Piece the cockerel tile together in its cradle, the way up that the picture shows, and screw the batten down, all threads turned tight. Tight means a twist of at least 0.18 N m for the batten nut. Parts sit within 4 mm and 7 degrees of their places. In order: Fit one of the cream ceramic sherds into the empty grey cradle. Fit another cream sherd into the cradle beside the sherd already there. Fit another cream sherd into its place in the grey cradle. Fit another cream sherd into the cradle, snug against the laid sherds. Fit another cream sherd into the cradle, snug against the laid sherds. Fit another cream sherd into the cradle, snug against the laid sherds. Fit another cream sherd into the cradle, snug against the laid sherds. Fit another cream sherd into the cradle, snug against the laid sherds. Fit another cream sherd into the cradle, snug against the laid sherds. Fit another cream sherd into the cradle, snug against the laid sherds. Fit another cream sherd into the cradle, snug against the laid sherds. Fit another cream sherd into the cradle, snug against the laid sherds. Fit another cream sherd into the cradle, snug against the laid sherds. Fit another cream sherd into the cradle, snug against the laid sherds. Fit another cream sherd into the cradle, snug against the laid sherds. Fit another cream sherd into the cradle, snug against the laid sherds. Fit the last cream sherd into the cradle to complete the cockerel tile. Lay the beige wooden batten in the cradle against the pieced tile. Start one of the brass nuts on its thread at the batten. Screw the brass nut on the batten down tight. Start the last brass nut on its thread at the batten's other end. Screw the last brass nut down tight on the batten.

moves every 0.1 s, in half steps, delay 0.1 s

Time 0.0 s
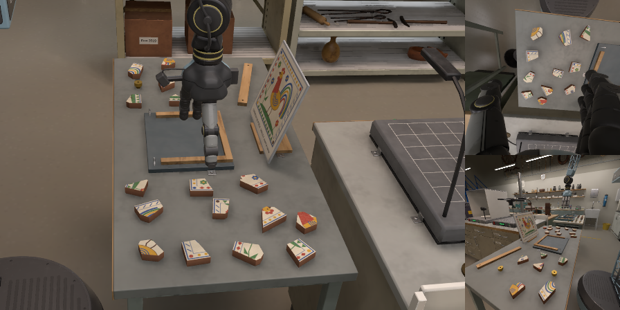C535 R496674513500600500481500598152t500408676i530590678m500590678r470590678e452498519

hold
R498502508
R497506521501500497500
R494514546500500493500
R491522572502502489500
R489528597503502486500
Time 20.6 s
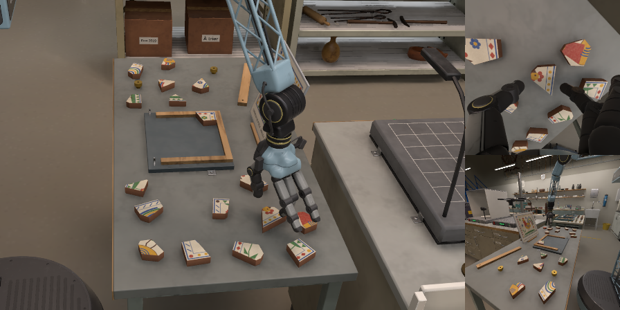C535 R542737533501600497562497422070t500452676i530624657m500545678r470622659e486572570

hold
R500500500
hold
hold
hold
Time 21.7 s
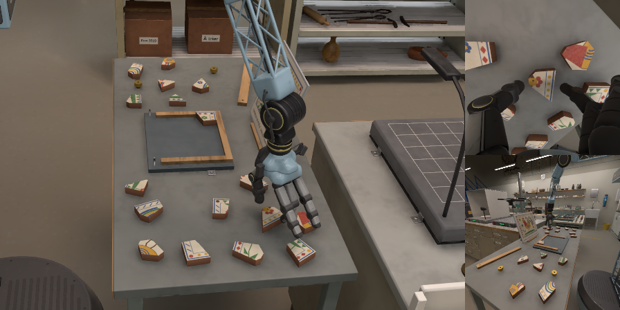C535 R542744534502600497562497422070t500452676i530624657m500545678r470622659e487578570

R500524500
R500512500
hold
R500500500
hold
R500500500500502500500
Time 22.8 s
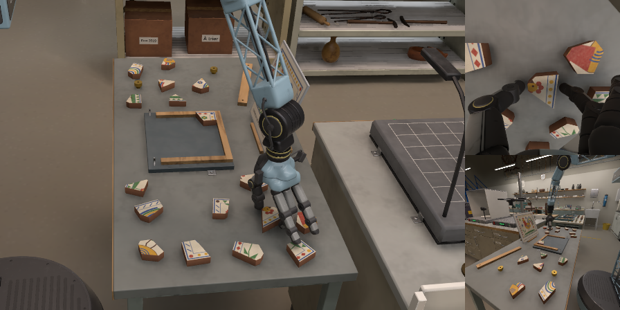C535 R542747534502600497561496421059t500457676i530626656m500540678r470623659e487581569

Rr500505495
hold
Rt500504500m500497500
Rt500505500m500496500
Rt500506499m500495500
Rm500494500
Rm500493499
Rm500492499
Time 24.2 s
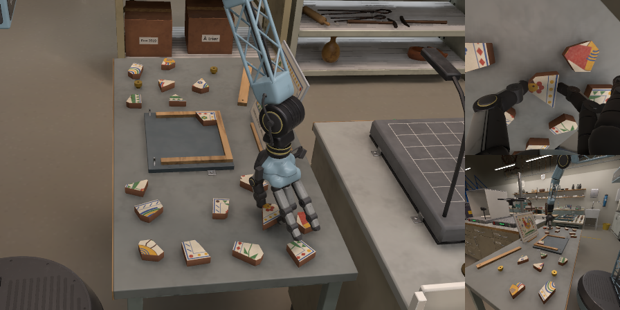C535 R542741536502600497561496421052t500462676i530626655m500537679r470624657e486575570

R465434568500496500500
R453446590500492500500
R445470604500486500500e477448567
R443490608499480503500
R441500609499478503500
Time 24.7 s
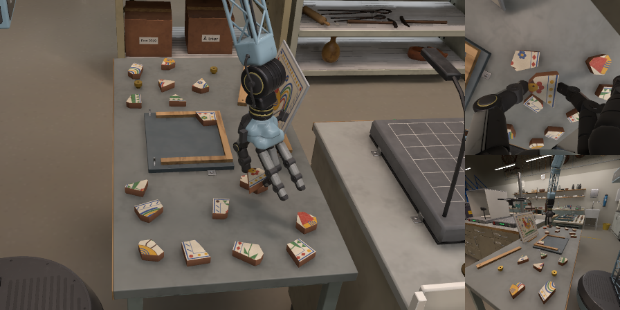C535 R529730560503600497569496428052t500462676i530626655m500537679r470624657e481557585

R441500609500478500500
R441498609501478502500
R441498609501478502500
R440500610499476503500
R443500610501476502500
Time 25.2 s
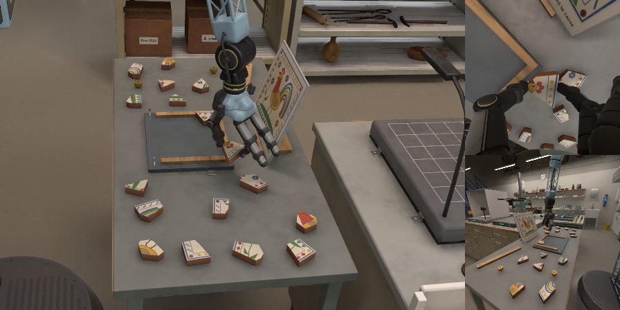C535 R513730590503600498583496444052t500462676i530626655m500537679r470624657e473552602

R443500608500476500500
R444502605500470500500
R444508602500456500500
R449514595501444502500
R459518574501440502500
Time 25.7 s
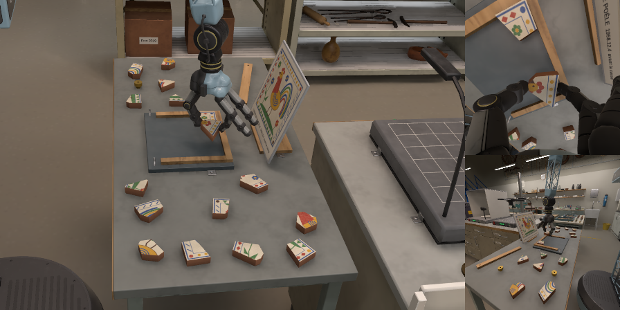C535 R498732618503600499597497478052t500462676i530626655m500537679r470624657e464551618

R474516552500440500500
R485512529500454500500
R491508515503472501500
R496504505503488501500
hold
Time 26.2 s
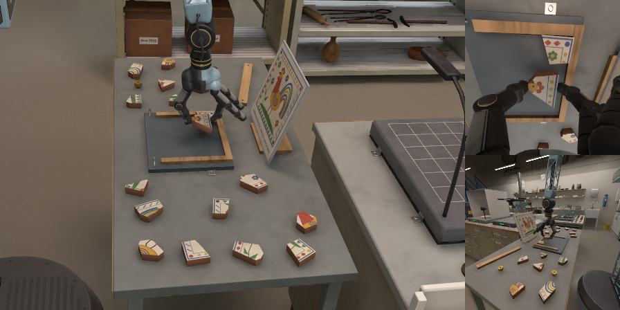C535 R494735626503600501599497514052t500462676i530626655m500537679r470624657e464554619

hold
hold
hold
hold
hold
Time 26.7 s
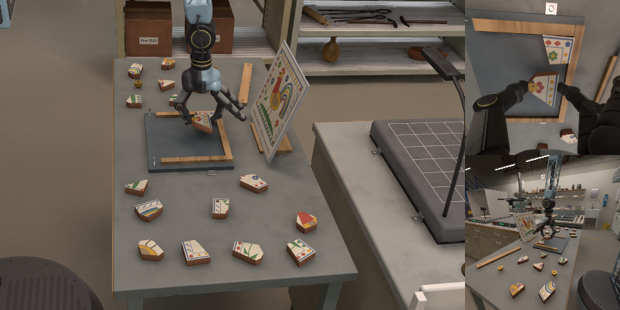C535 R494735626503600501599497514052t500462676i530626655m500537679r470624657e464554619

R496506500499500498500
R493516500
R493526500
R500530500
R502524499
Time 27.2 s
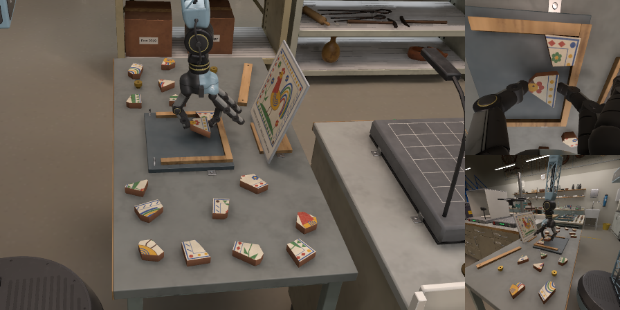C535 R493741626504600500599496514052t500462676i530626655m500537679r470624657e465559620

R500516500
R500508500
hold
hold
hold
Rt500499500m500513500
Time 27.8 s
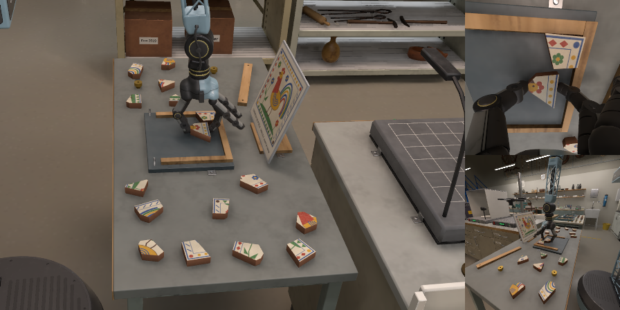C535 R493743626504600500599496514052t500462676i530626655m500537679r470624657e465561620

hold
Rm500514500
Rm500504500
Rm500498500
Rm500496499
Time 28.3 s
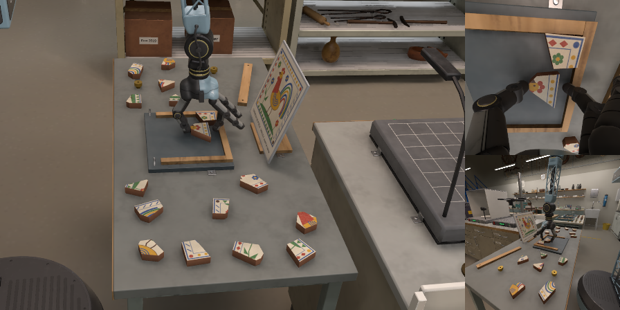C535 R493743626504600500599496514065t500461676i530626655m500550679r470624657e465561620

hold
hold
hold
R497496499500500493500
R496494498502500485500
R493490497504500473500
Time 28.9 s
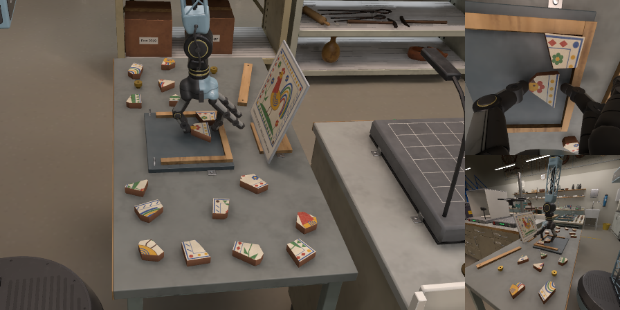C535 R493743626508600501599492514062t500461676i530626655m500547678r470624657e466560619

R492488498505500463500e514490474
R495488489505500463500e511498481
R500490478506500472500
R510494472504500483500
R522498474502500492500
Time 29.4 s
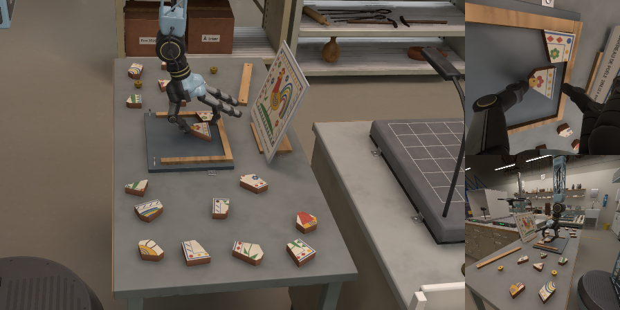C535 R493740623535594505593465513062t500461676i530626655m500547678r470624657e470559611

R519500485
hold
hold
R499500498
hold
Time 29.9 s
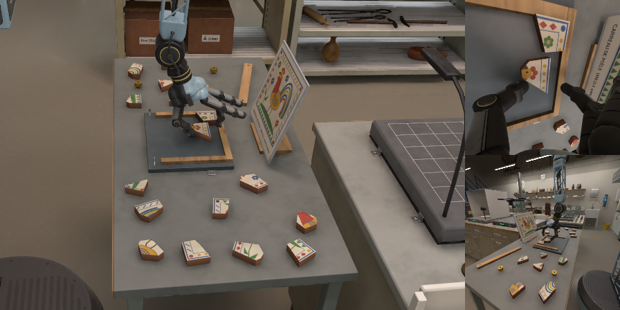C535 R496740620537593505592463513062t500461676i530626655m500547678r470624657e471560609

hold
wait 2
R508500505
R514500507
R519500511
R523500514t500501500
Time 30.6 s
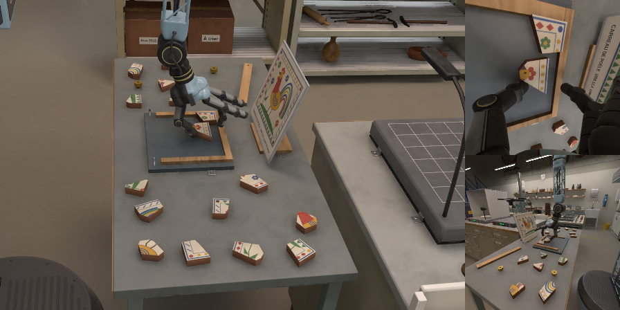C535 R498740622536593505592463513063t500460676i530626655m500547678r470624657e471560610

R526500514t500502500
R523500514t500503500
R518498513
R510498508
hold
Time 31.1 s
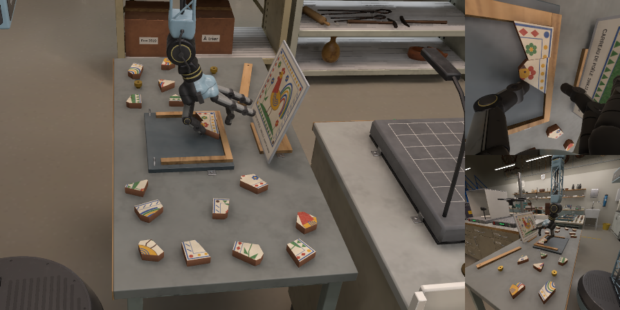C535 R504740625536593505592463513061t500462676i530626655m500547678r470624657e470560612

Rt500500499
Rt500498500
hold
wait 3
R497488495t500496500i500498502m500497500r500500499
R491476487499502503500m500495500
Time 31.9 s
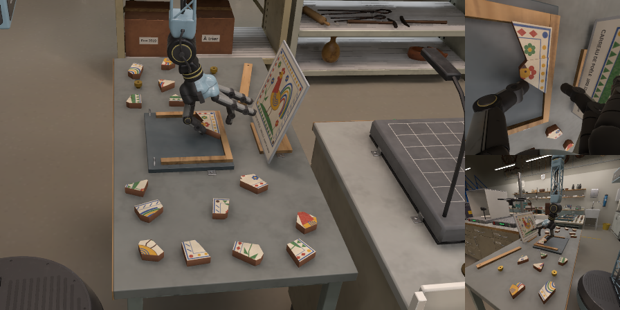C535 R503739625537593505592463513062t500461676i530626655m500546678r470624658e470559612

R480468465498516508500m500495500r500501499
R466466439498534515500t500499500m500498500
R461470413501552521500t500499500m500498500r500505496
R463480391503566524500
R474490379505576518500
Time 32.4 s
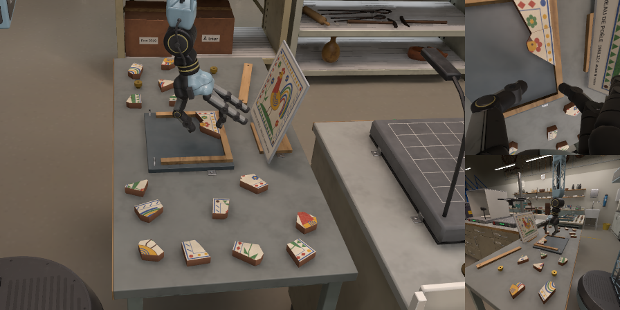C535 R495731606523597495595477478060t500458676i530624657m500542678r470624658e471548604

R485494377503580512500r500501499
R489498376503582508500
R491500375503582505500
R493502371503582505500
R493500371504582502500
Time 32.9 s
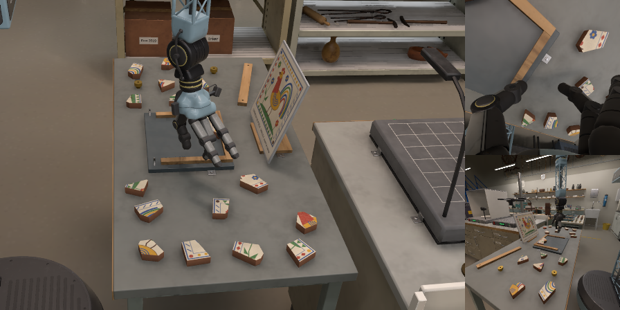C535 R491730572509599487553485416060t500458676i530624657m500541678r470625657e479546581

R493500374504582502500
R493500374504580502500
R493500374506580501500
R493500374504580500500
R492498372504580500500
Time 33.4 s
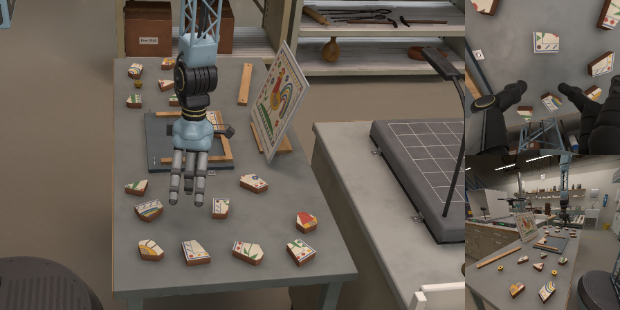C535 R489730537498599490478490403060t500458676i530624657m500541678r470625657e483546552

R492500377504580500500
R498506378505580497500
R505512382504576495500e508534471
R516522395502566496500e511548484
R526532422502552496500e511554484
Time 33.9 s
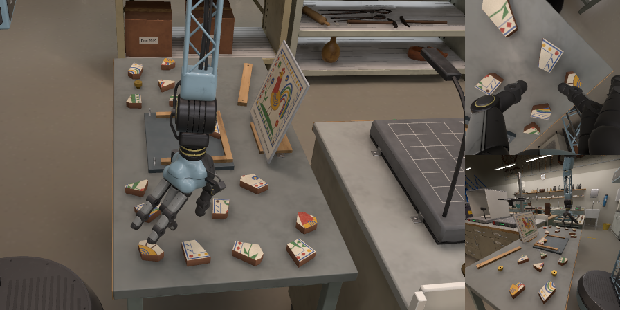C535 R490733505496600497419495442060t500458676i530624657m500541678r470625657e485554543

R525530451501536497500e509548487
R518520469499520498500e505530492
R510508486499508498500
hold
hold
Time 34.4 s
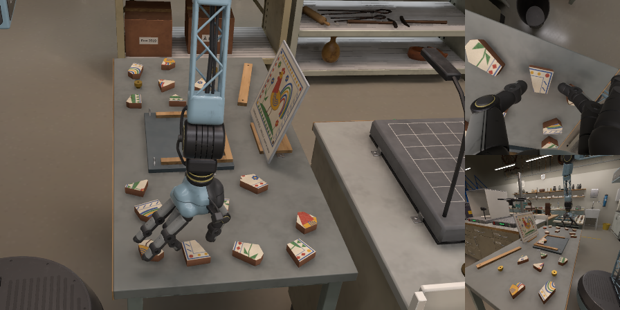C535 R494738498497600499409497459060t500458676i530624657m500541678r470625657e486561540

hold
hold
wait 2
R498508501
R498520504
R499530506
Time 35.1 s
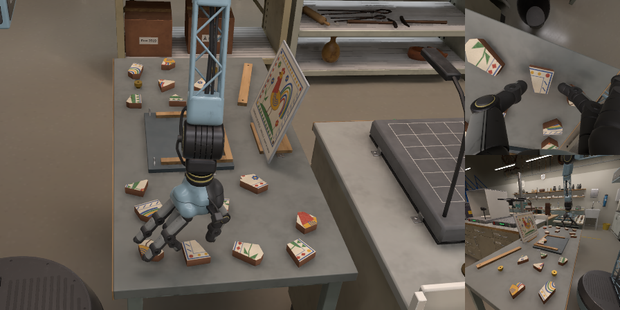C535 R493740498497600499409497458060t500458676i530624657m500541678r470625657e486563540

R501536502
R500532500
R498524501
R501510502
hold
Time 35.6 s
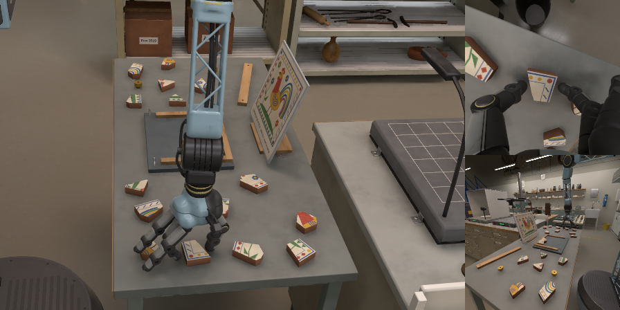C535 R493747498497600498409497458060t500458676i530624657m500541678r470625657e487569538

hold
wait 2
Rt500510500i500502498m500489500r500501499
hold
Rt500508500
Rr500501499
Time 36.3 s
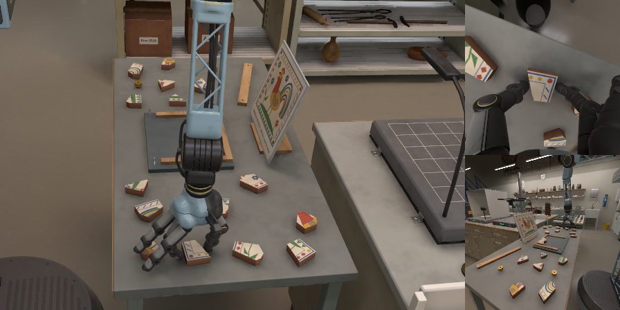C535 R493747498497600498409497458044t500465676i530626656m500533678r470626656e487569538

Rt500504500m500497500
Rt500505499m500495499
Rt500506499m500493498
Rt500507499m500491498
Rt500508499m500490498
Rm500489498
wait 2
R500488500
R499474503500498500500
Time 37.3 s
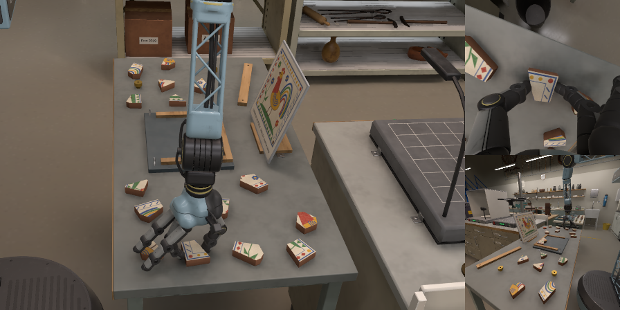C535 R493746498497600498409497458041t500467676i530626655m500532679r470626655e487568538

R500452519500492500500
R504436540500484500500e494440539
R506436572500474500500e492434558
R506450598500464500500e491442568
R506470613500456500500e491460572
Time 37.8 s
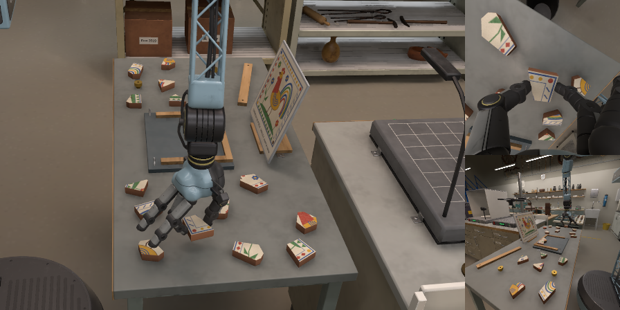C535 R495732513498600498419497441041t500467676i530626655m500532679r470626655e485552548

R506488620499454503500e493476566
R508498621499454503500e493488571
R508500621500454500500e492492576
R507500622502454499500
R507498622502454499500
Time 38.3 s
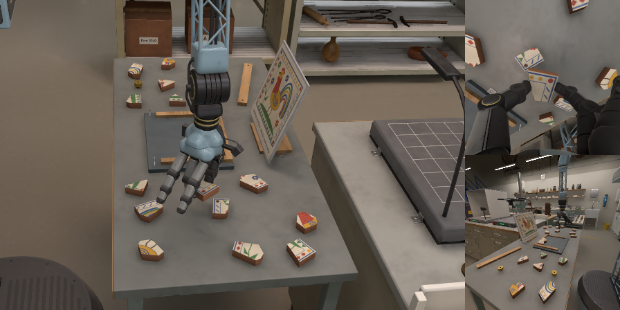C535 R497730546499600497452496412041t500467676i530626655m500532679r470626655e483548568

R510498619500454500500
R509500622500454500500
R506500624500454500500
R507500619500454500500
R509500618500454500500
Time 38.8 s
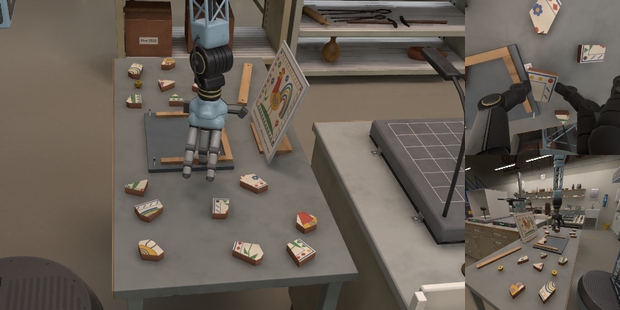C535 R499730579500600496495496400041t500467677i530626655m500532679r470626655e475549598

R506504617500456500500
R506514603500462500500
R506522584502468499500
R507520555502478499500
R503514531502488499500
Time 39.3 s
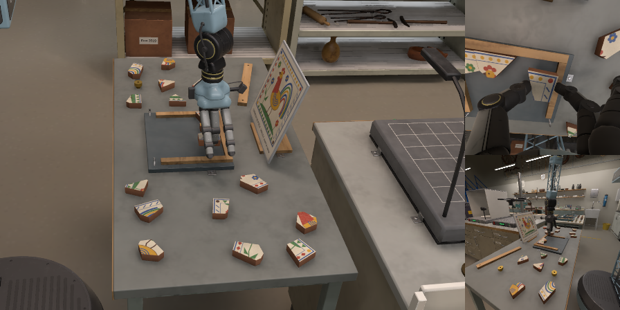C535 R501734604501600496528496404041t500467677i530626655m500532679r470626655e465555618

R500506514502494499500
R499502503
R499500498500500500500
hold
R500498500
